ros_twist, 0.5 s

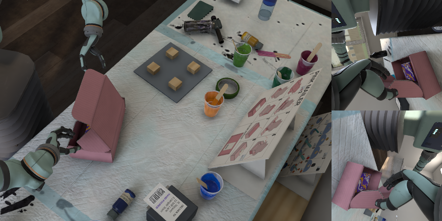R 425 -185 180, 57 51 -64, -67 74 0, 35, tips 13 15 105, 17 63 106, 4 64 105. L 414 111 179, 60 -47 -64, 61 79 -1, 36, tips 12 -15 104, 18 -64 105, 4 -64 105. Base. Camera 740 -642 1089, -6 57 -82, 98 17 5

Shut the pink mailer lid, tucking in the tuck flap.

right_twist: {linear: {x: 0.047, y: 0.031, z: -0.049}, angular: {x: 0.00, y: 0.00, z: 0.00}}
right_gripper: {position: 0.036}
right_thumb: {thumb_x: 0.000, thumb_y: 0.000, thumb_z: 0.000}
right_index: {index_x: 0.000, index_y: 0.000, index_z: 0.000}
right_middle: {middle_x: 0.000, middle_y: 0.000, middle_z: 0.000}
left_twist: {linear: {x: 0.047, y: -0.036, z: -0.048}, angular: {x: 0.01, y: -0.01, z: 0.01}}
left_gripper: {position: 0.036}
left_thumb: {thumb_x: 0.000, thumb_y: 0.000, thumb_z: 0.000}
left_index: {index_x: 0.000, index_y: 0.000, index_z: 0.000}
left_middle: {middle_x: 0.000, middle_y: 0.000, middle_z: 0.000}
cmd_vel: {linear: {x: 0.000, y: 0.000}, angular: {z: 0.000}}
